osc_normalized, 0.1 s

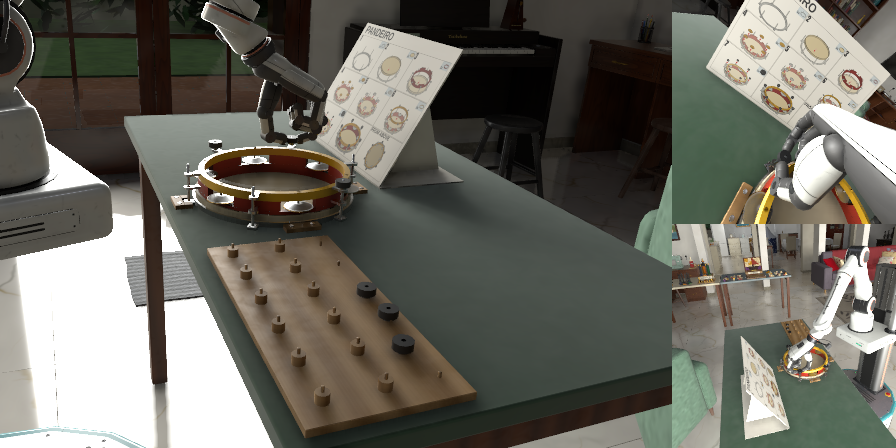R 640 99 56, 0 0 -100, 96 -29 0, 7, tips 25 46 154, 25 86 156, 9 61 98, -14 57 88, -30 56 79. Base. Camera -146 -936 426, 61 69 -38, 76 -64 6

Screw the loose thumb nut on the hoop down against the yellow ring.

[0.000, 0.000, -0.002, -0.007, -0.011, -0.274, 1.00, 0.000, 0.000, 0.000, 0.000, 0.000, 0.000, 0.000, 0.002, -0.012, 0.005, 0.007, -0.009, -0.006, 0.005, -0.008, 0.000, 0.000, 0.000]
